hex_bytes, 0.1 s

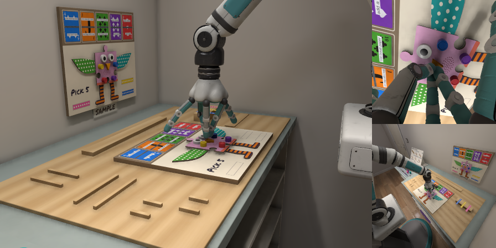R 61 275 920, 0 100 0, 43 0 -91, 0, tips 0 -9 148, 108 -35 133, 5 1 149, -7 3 150, -108 -35 132. Base. Camera 336, 0 27 96, 100 0 0

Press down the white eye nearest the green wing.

78F7E6826800800800FFF8008008007E080A81980080080080080080081C809809800800800
